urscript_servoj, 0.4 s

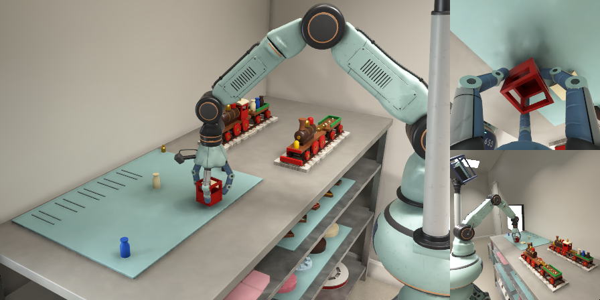R joints -22 37 91 -4 45 92, 498 207 46, 0 0 -100, 38 -93 0, 60, tips 0 -39 146, 32 19 147, -33 19 146. Torso joints 286. Base. Camera -189 1202 683, 50 -78 -39, -84 -54 1
servoj([-0.3813, 0.6524, 1.5889, -0.0619, 0.7793, 1.6061])
rq_move(148)
set_thumb([0.000, -0.039, 0.146])
set_index([0.032, 0.019, 0.147])
set_middle([-0.033, 0.019, 0.146])
set_torso([0.286])
set_base([0.000, 0.000, 0.0000])

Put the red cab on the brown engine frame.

servoj([-0.3302, 0.5284, 1.6092, -0.0505, 0.9063, 1.6264])
rq_move(175)
set_thumb([0.000, -0.034, 0.146])
set_index([0.027, 0.016, 0.145])
set_middle([-0.026, 0.015, 0.145])
